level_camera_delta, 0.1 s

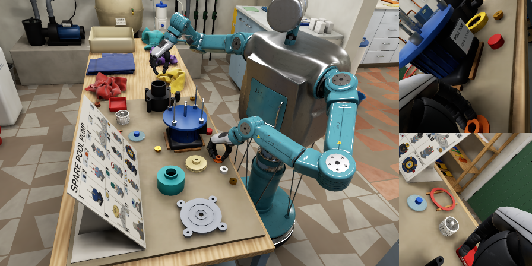R -137 521 1155, 0 100 0, -83 1 -55, 10, tips 15 29 124, 16 65 125, 6 43 74. L 127 705 814, 0 100 0, 85 0 -52, 16, tips 16 -30 124, 24 -63 125, 6 -61 125. Base. Camera 735, 4 59 81, 100 -7 0

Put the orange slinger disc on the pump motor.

R500500500500500500499t500500500i500500500m500500500 L500492500500500500485t500493498i500503499m500504498 B500500500
